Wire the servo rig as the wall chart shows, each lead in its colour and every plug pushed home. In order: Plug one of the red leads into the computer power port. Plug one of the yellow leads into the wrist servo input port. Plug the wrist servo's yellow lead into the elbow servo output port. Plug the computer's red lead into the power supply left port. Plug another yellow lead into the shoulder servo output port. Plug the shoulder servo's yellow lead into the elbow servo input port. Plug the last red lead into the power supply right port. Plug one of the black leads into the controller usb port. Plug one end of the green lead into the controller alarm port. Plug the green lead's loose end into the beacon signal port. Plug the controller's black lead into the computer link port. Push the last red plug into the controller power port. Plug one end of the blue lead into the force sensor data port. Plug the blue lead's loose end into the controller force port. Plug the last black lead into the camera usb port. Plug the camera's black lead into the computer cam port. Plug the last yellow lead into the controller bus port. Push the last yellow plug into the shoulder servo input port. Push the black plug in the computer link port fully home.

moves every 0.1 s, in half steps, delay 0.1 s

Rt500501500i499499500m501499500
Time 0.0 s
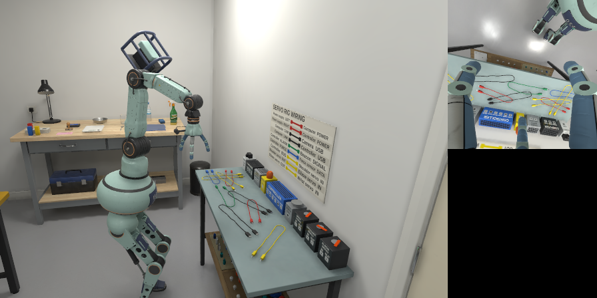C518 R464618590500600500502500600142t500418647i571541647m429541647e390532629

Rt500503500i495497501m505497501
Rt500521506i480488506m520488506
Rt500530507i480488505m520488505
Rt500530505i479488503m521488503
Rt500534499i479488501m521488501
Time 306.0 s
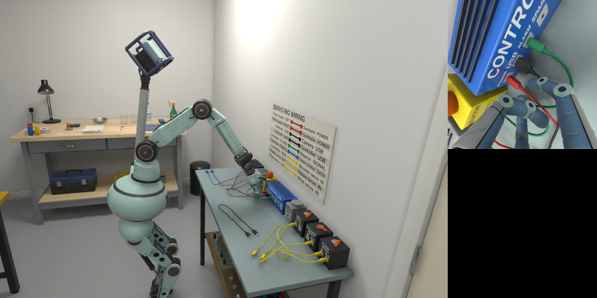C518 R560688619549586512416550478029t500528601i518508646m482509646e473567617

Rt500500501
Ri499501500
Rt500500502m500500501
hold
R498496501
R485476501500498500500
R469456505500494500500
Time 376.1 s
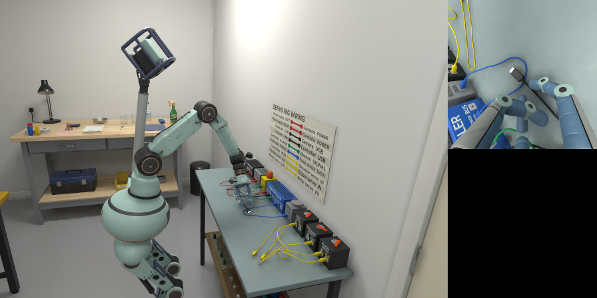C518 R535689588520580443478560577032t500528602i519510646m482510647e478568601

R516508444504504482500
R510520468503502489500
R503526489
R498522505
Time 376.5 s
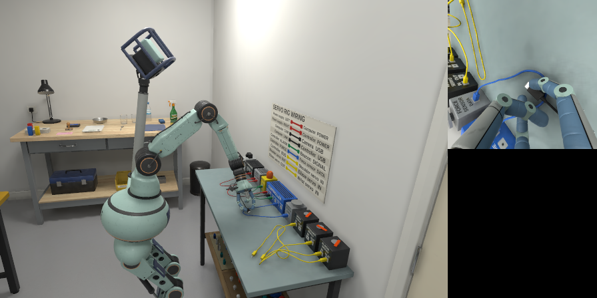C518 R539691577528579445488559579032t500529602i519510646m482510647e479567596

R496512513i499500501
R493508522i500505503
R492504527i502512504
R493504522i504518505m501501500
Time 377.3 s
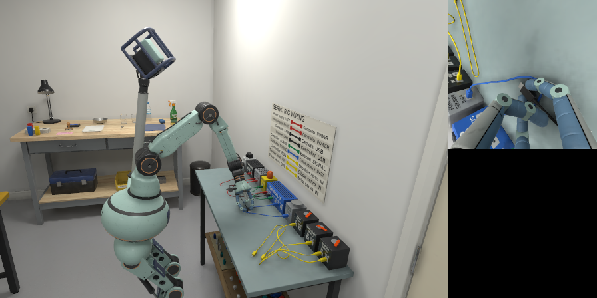C518 R537694581529579445488560579028t500529602i515507646m482511647e480569599

Ri512523504
Ri514520504m500499500
Ri515518505
Ri517516505
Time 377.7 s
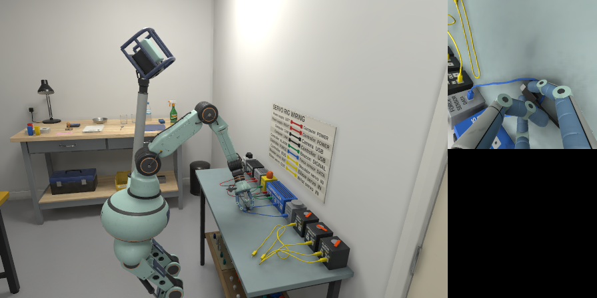C518 R537693580528579446487559580030t500529602i514511645m481511647e480568598

Ri518513505
Ri518512505
Ri518510505
R501512497i518509505
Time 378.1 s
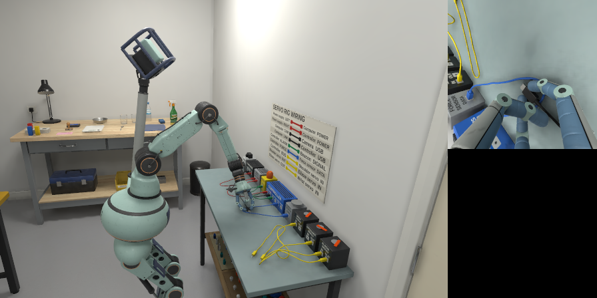C518 R538693581528579446487559580030t500529602i515510644m482510647e480569598

R498506501i517508505
R497500506i515508505
R494496510i513509505
R495494512i508510504
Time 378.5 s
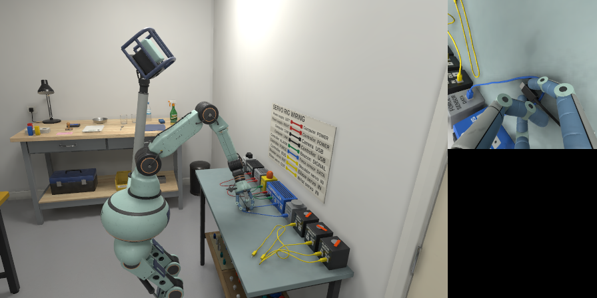C518 R538693581528579446488559580032t500529602i520509645m482510647e479569598

R496496509i503510504
Ri498510503
Ri493509502
Ri490508500
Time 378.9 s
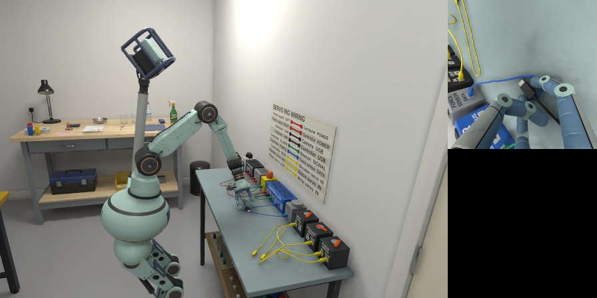C518 R537692583529579445488560579034t500528602i522511648m482510647e479568599

Ri490506498
Ri495503496
Ri503500497
Ri508496498
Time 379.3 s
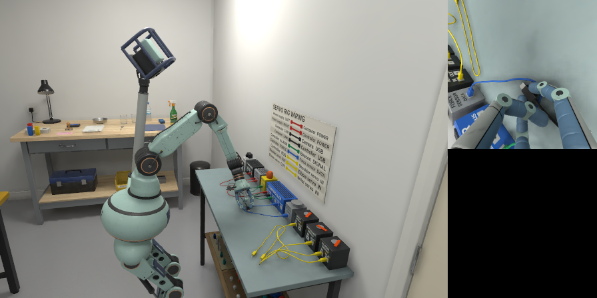C518 R537692583529579446488559579030t500529602i511515646m481510647e479568599

R500498500i507496501
R499482503i504498502
R495464507
R490464516
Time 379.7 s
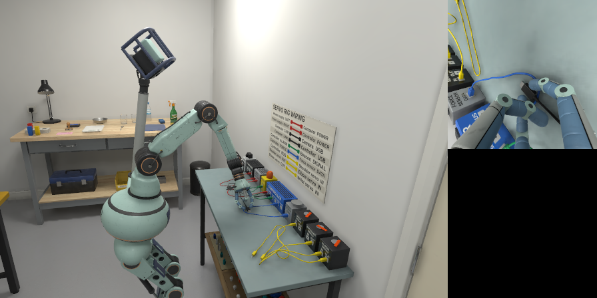C518 R537691583529579446488559579032t500528602i518511646m481510647e478567599

R486474525
R486482525
R491488518
R497494511
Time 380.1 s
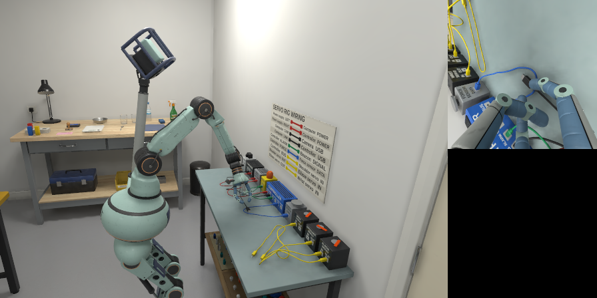C518 R534684588529579446488559579032t500529602i519511646m481510647e473562600

hold
R500500500
hold
R498498501
R498488513499500503500
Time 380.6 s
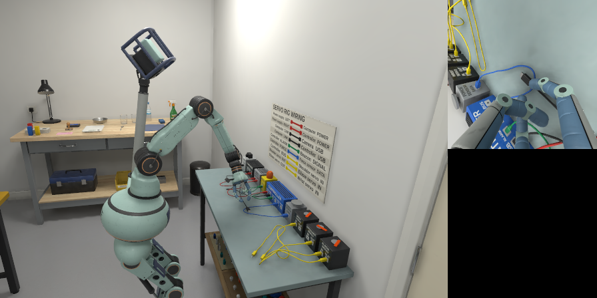C518 R534683589529579446488559579032t500529602i519511646m481510647e473562600

R496480522497500508500
R509502513496500513500
R526534498496500518500
R527542491496500518500
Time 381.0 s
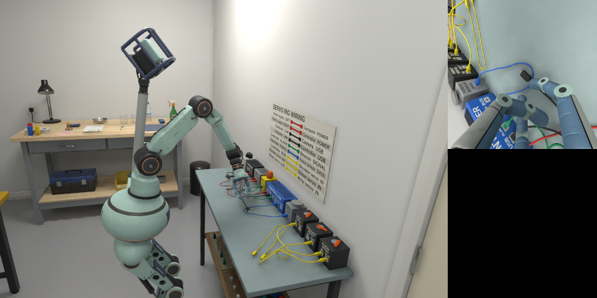C518 R534682592524579444484560578032t500528602i519511646m481510647e473563602

R520534492498500513500
R510518497498500505500
hold
hold
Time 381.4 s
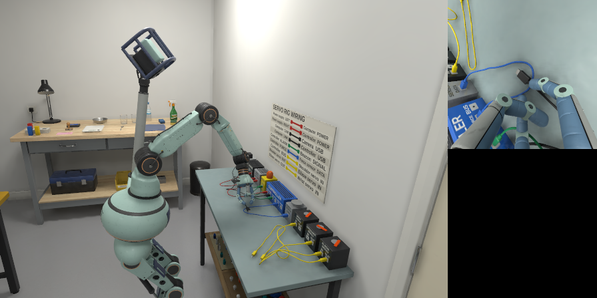C518 R538689590516580442478560577032t500529602i519511646m481510647e480571603

hold
R501496479510500502500
R499494464515500503500
R498504467514500502500
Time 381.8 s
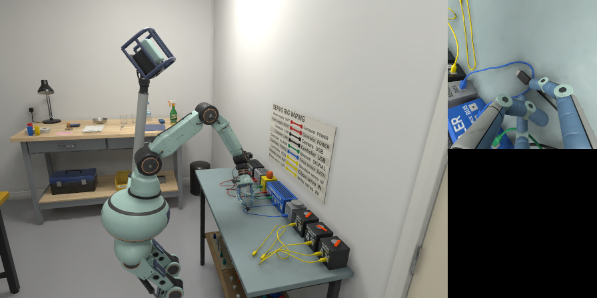C518 R538689589516582444478558579032t500528602i519511646m481510647e479569601

R500518478510500502500
R501520488
R500518496
R498510501
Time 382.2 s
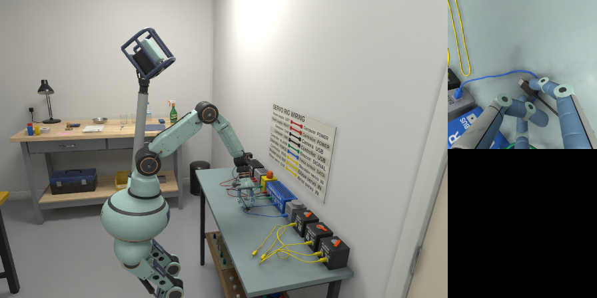C518 R538691584515586451478551583032t500529602i519511646m481510647e480568596

hold
hold
hold
R500502500
R500504500
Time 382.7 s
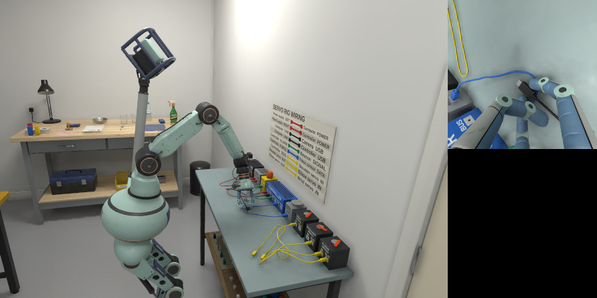C518 R538693584515586451478551583032t500529602i519511646m481510647e480569597

hold
R502504499
R502504499
hold
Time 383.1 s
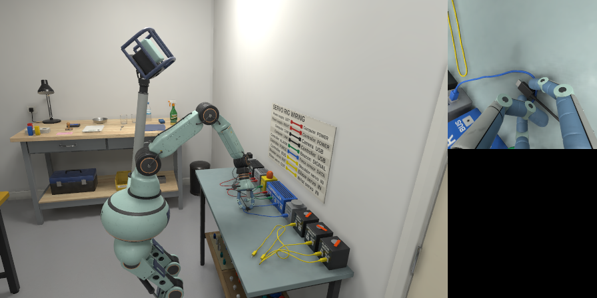C518 R538693584514586451477551583031t500528602i519510646m481510647e481569597

hold
hold
hold
Ri491496501m510495500
Ri483491490m518490490
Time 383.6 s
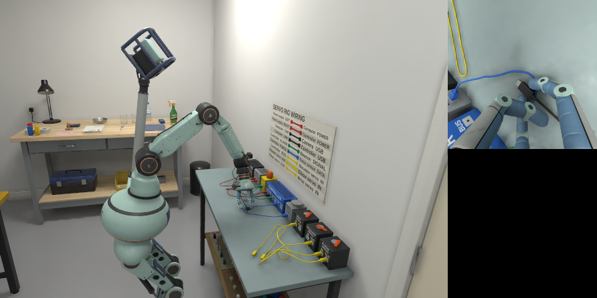C518 R538693584514586451477551583031t500529602i518510646m482510647e481569597

Ri482491490m518490490
Ri482493489m518492489
Ri480497489m520497489
Ri478501489m522500489
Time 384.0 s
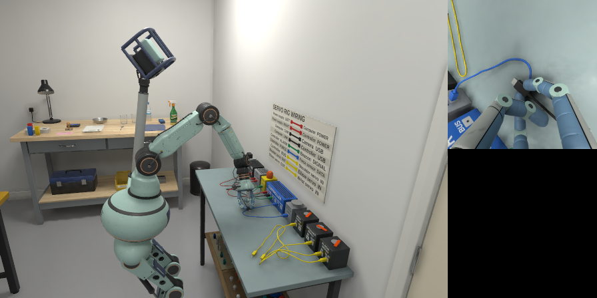C518 R538694584515586451478551583022t500529602i514502643m486502644e481569597

hold
Rt500500499
Rt500499498i479498488
hold
hold
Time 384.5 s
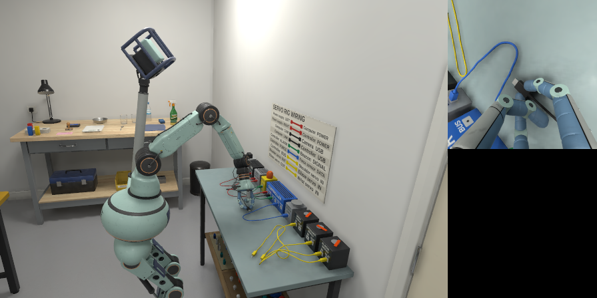C518 R538694584515586451478551583021t500528601i513504643m486503645e481569597

hold
R498468505502496499500
R499436512504492498500
R497414520504488495500
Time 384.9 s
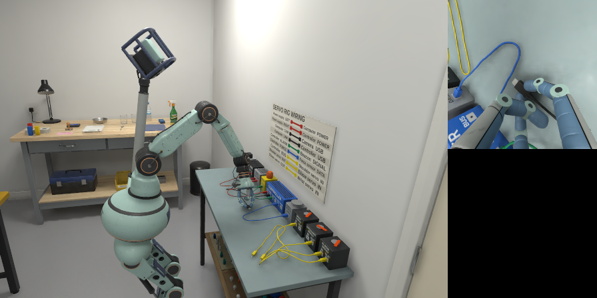C518 R538689584516586452476551583021t500528600i513504643m486503645e479567596

R496404527506482495500
R498400530507480492500
R497400529506480490500
R498400530506480490500
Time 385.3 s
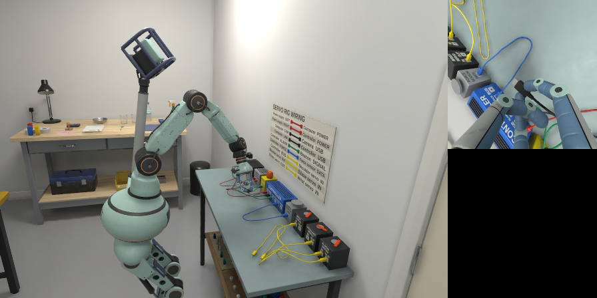C518 R538668591527587459468549581021t500527600i513504643m486503645e466553593

R497404533506480490500
R494408544506476490500
R491414557506472490500
R486426568505468493500
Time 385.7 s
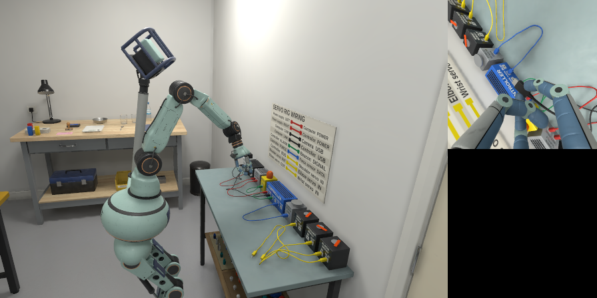C518 R537646600541586469457548577021t500528600i513504643m486503645e450542588

R484440578502466495500
R482454586501464497500
R480468592502464499500
R479480597502464499500
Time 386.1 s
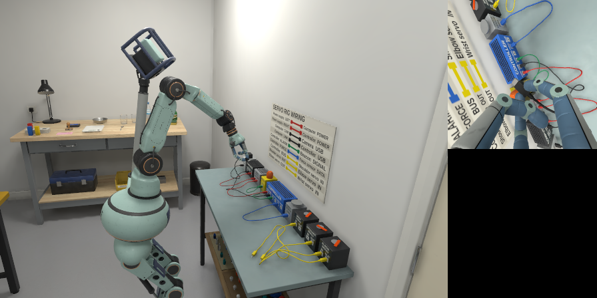C518 R533634618550585483440549564021t500527600i513504643m486503645e440538586

R478490600500464500500
R479500601498464501500
R479506601497466504500
R480514603497466504500
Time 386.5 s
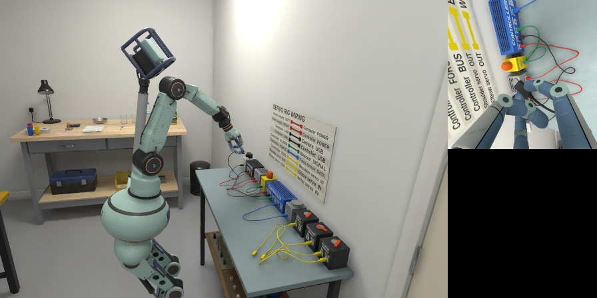C518 R529632641553585496425549545021t500528600i513504643m486503645e439538590

R485522600496466502500
R488532599495468503500
R493542594493470504500
R496552588493472504500
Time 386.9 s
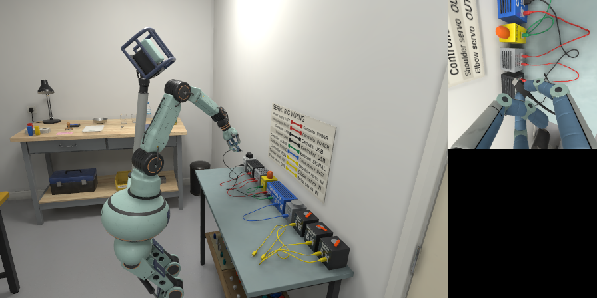C518 R526638663551586504416549523021t500528600i513504643m486503645e444543600

R501560583493474504500
R507570578493476504500
R511578573493478504500
R513582568492478502500
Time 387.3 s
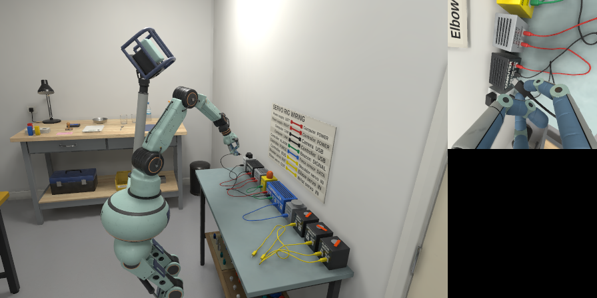C518 R526652681546588508411546503021t500527600i513504643m486503645e451552613

R513582563494480501500
R514580561496482500500
R516578557496482500500
R521572548496484500500
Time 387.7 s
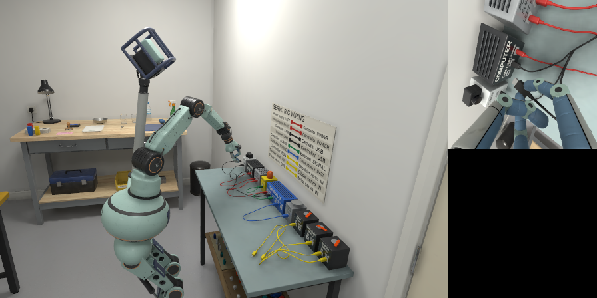C518 R529670696544589510412545487021t500528600i513504643m486503645e459567627

R527560533497486499500
R529546521498490496500
R524532512499494498500
R513516504499496498500
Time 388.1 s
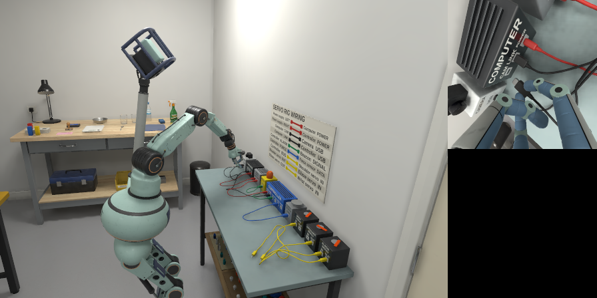C518 R534682703543589511413545477021t500527601i513504643m486503645e464581635

R504504500
R500498500502500499500
R500500500
R502502499
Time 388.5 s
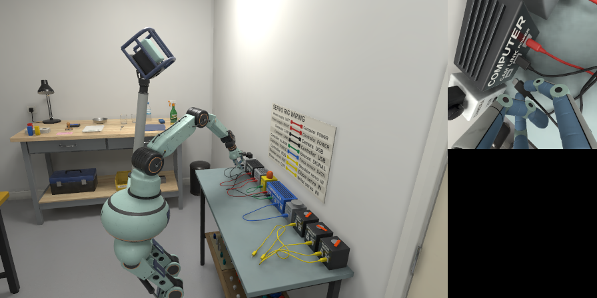C518 R536683703544589511414545476021t500528600i513504643m486503645e465583635

R506510503496494497500
R512516505493490495500
R515518508492492493500
R517516507495492494500
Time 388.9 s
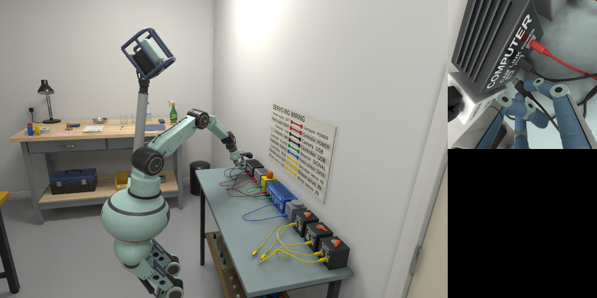C518 R537686704545589510416546471021t500528600i513504643m486503645e465585636

R514510506
R515504503499498498500
R515500503
R513500502
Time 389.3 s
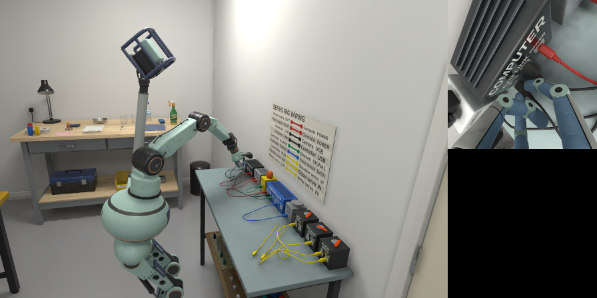C518 R541687705547588510418547467021t500527600i513504643m486503645e466590638

R508500503
hold
hold
hold
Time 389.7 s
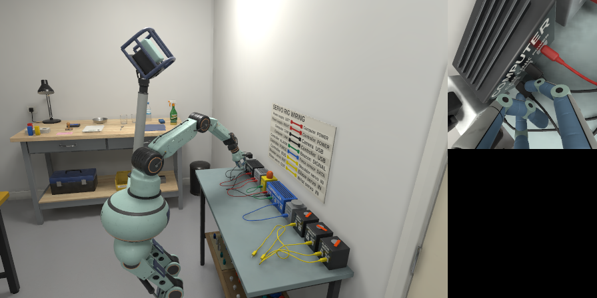C518 R542687705547588510418547467022t500528600i513506643m486505645e467591638

R509500500
R512500498
R513498500
R513496502
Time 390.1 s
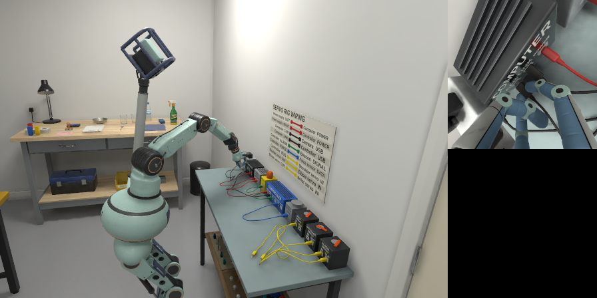C518 R542687705547588510418547467023t500527600i512508643m485506645e467591638

R512500505
R512504505
R513506502
R511506499
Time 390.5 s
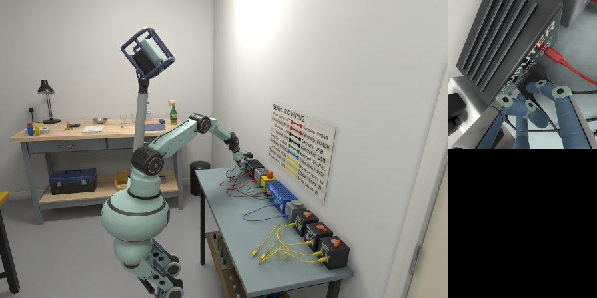C518 R543687706547588510418547467024t500528600i512510643m485507645e467592638

R512504496
R513502495
R512500498
R513498502
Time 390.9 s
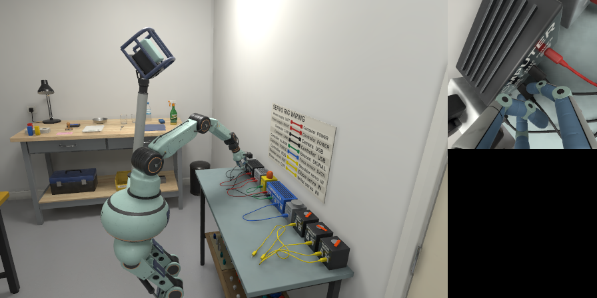C518 R543687706547588510418547467024t500528600i511510643m485508646e468592638

R513502502
R511506503
R512508501
R512508498
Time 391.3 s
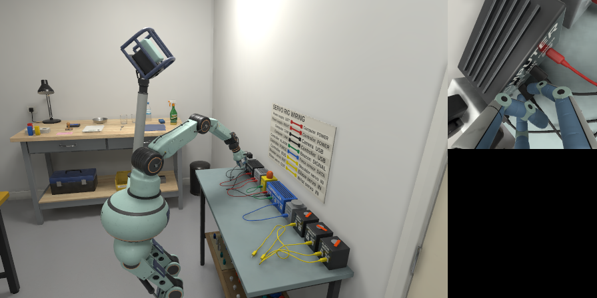C518 R543687706547588510418547467025t500528600i511512643m485508646e468593638

R514504497
R513502495
R512500498
R512500501
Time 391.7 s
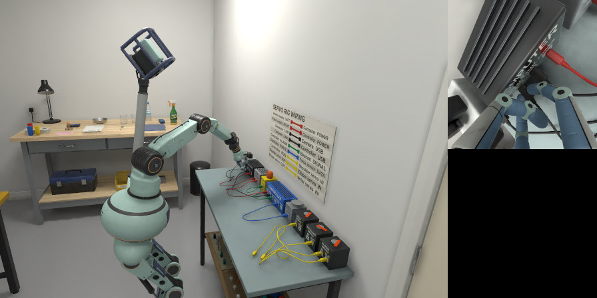C518 R544687706547588510418547467025t500527600i510512643m484508646e468593638

R513504502
R511506503
R513506502t500501505
R513506500t500501507
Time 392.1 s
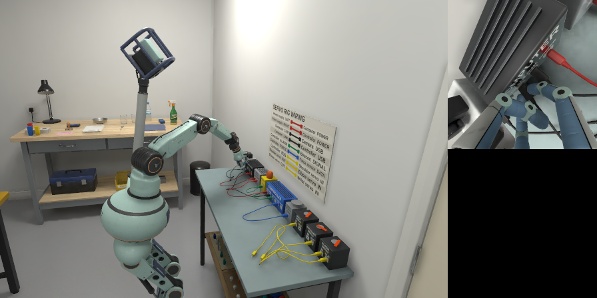C518 R544686706547588510418547467025t500528600i511512643m484508646e468593638

Rt500500508
hold
Rt500499497
Rt500497498
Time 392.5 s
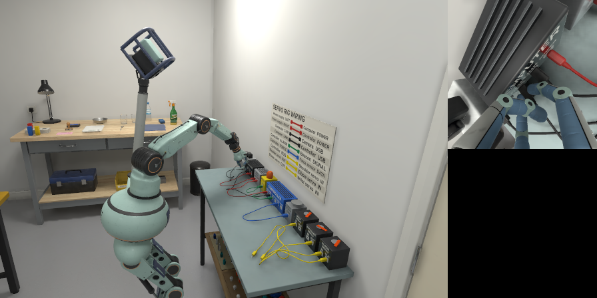C518 R544687706547588510418547467026t500529608i510512643m484508646e468593638

R503502501
Rt500499497
R504504498t500501493
R501502497t500502492
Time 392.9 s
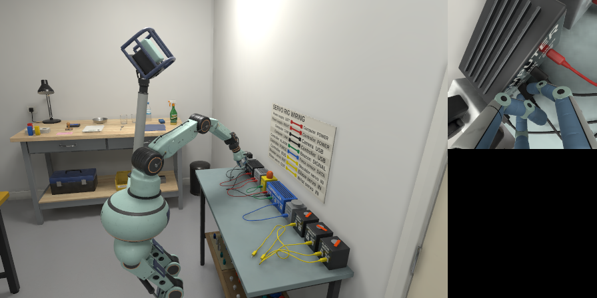C518 R544686706547588510418548467024t500527603i511511643m485507646e468592638

R498500496t500502497
Rt500501503i481493489m523497489
Rt500500505
hold
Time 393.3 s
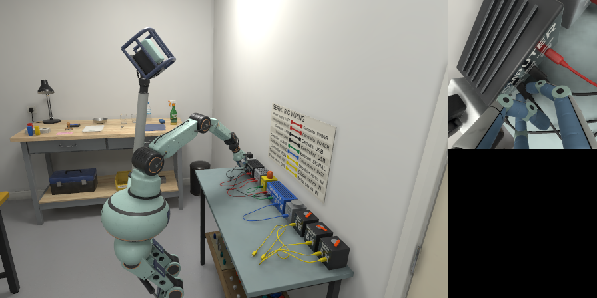C518 R543687706547588510418548467024t500529600i511509643m485505645e467592638

hold
Rt500499499i498501497m502502498
Ri508505498m491505499
Rm492505498
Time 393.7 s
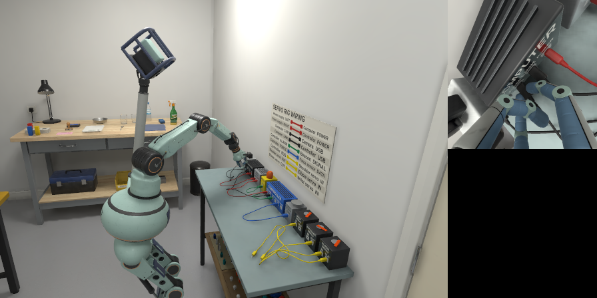C518 R543687706547588510418548467025t500528601i512510642m483506645e467592638

Ri508504498m492505499
Ri511505500m498501500
Rt500500501i513506503m502499502
Ri511506505m504498501
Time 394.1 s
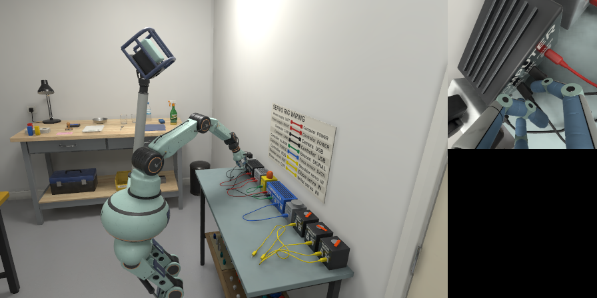C518 R543686706547588510418548467037t500528601i521513639m476510644e467592638

Ri503502504
Ri497499503m502499500
Ri491497502
Ri491497502
